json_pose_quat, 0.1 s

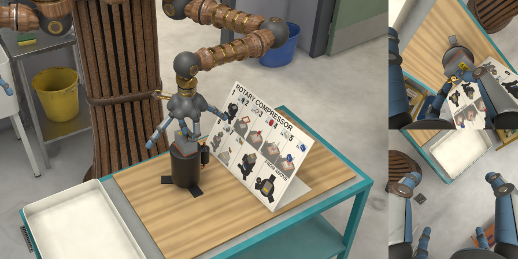R 532 -514 443, 25 13 -96, 37 -93 -3, 195, tips 0 -110 179, 109 0 179, 0 109 179, -109 0 179. L 639 134 258, 0 0 -100, -97 -24 0, 21, tips 0 20 178, 146 0 158, -4 -20 179, -146 0 157. Base. Camera 1860 -166 1359, -73 19 -65, 26 97 -1
{"right": {"position": [0.532, -0.514, 0.443], "rotation": [0.040, -0.973, -0.184, -0.135], "gripper": 0.195, "thumb": [0.000, -0.110, 0.179], "index": [0.109, 0.000, 0.179], "middle": [0.000, 0.109, 0.179], "ring": [-0.109, 0.000, 0.179]}, "left": {"position": [0.639, 0.134, 0.258], "rotation": [0.000, 0.789, -0.615, 0.000], "gripper": 0.021, "thumb": [0.000, 0.020, 0.178], "index": [0.146, 0.000, 0.158], "middle": [-0.004, -0.020, 0.179], "ring": [-0.146, 0.000, 0.157]}, "base": [0.000, 0.000, 0.000]}

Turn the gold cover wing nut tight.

{"right": {"position": [0.532, -0.513, 0.444], "rotation": [0.039, -0.973, -0.184, -0.136]}, "left": {"position": [0.638, 0.134, 0.268], "rotation": [0.000, 0.851, -0.526, 0.000], "gripper": 0.049, "thumb": [0.000, 0.038, 0.176], "middle": [0.014, -0.038, 0.175]}}
